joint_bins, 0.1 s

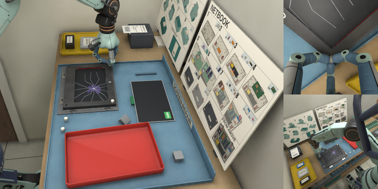R joints -32 31 85 -7 55 -62, 459 297 35, 1 0 -100, -15 99 0, 6, tips 0 -11 132, 11 6 132, -8 5 132. Torso joints 149. Base. Camera 297 -645 662, 25 73 -64, 96 -28 6

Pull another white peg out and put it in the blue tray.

129 126 128 128 129 128 41 128 128 128 128 128 128 128 128 128 128 128 128 128
